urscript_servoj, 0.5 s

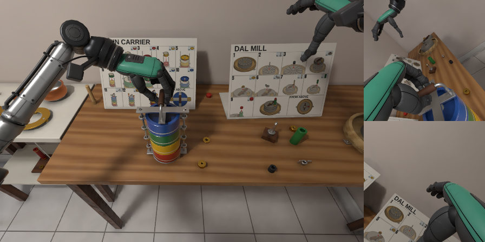R joints 55 74 -34 115 54 -46 34, 578 -295 379, 56 10 -82, 81 14 57, 96, tips 15 -19 120, 21 113 120, 3 113 122, -12 114 118, -26 105 102. L joints 52 34 -33 98 97 -80 -45, 473 53 252, 2 -32 -95, -2 95 -32, 7, tips 14 -37 124, 24 -59 125, 6 -58 125, -10 -43 57, -22 -42 52. Torso joints 304. Base. Head 0 42. Camera 113 0 541, 70 0 -72, 0 -100 0
servoj([0.9550, 1.2997, -0.5903, 2.0037, 0.9486, -0.7953, 0.5889]) # right
rq_move(0) # right
set_thumb([0.015, -0.019, 0.120]) # right
set_index([0.021, 0.113, 0.120]) # right
set_middle([0.003, 0.113, 0.122]) # right
set_ring([-0.012, 0.114, 0.118]) # right
set_little([-0.026, 0.105, 0.102]) # right
servoj([0.9080, 0.5979, -0.5790, 1.7085, 1.6907, -1.3941, -0.7776]) # left
rq_move(237) # left
set_thumb([0.014, -0.037, 0.124]) # left
set_index([0.024, -0.059, 0.125]) # left
set_middle([0.006, -0.058, 0.125]) # left
set_ring([-0.010, -0.043, 0.057]) # left
set_little([-0.022, -0.042, 0.052]) # left
set_torso([0.304])
set_base([0.000, 0.000, 0.0000])
set_head([-0.0005, 0.7343])

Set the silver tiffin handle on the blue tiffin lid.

servoj([0.9546, 1.3007, -0.5900, 2.0046, 0.9486, -0.7949, 0.5896]) # right
set_thumb([0.015, -0.019, 0.119]) # right
set_middle([0.004, 0.113, 0.122]) # right
set_little([-0.028, 0.107, 0.100]) # right
servoj([0.8910, 0.6007, -0.5799, 1.7044, 1.6873, -1.3865, -0.7964]) # left
rq_move(255) # left
set_thumb([0.015, -0.042, 0.122]) # left
set_index([0.023, -0.057, 0.124]) # left
set_middle([0.006, -0.055, 0.123]) # left
set_little([-0.021, -0.041, 0.052]) # left
set_base([0.000, 0.000, -0.0001])
